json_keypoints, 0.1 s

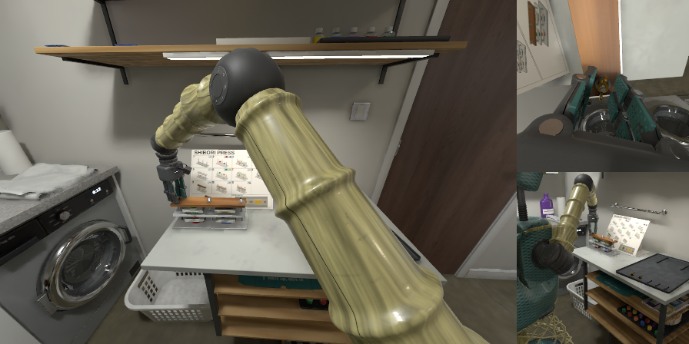R 806 210 140, 1 1 -100, -82 58 0, 30. Base. Camera 141 -17 539, 89 -16 -43, -18 -98 0
{"arm": {"points": [805.2, 208.9, 259.9, 826.9, 195.4, 140.0, 786.0, 224.3, 139.8]}, "base": [0.0, 0.0, 0.000]}

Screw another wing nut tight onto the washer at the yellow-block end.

{"arm": {"points": [804.6, 208.0, 265.7, 826.3, 194.6, 145.8, 785.4, 223.4, 145.7]}}
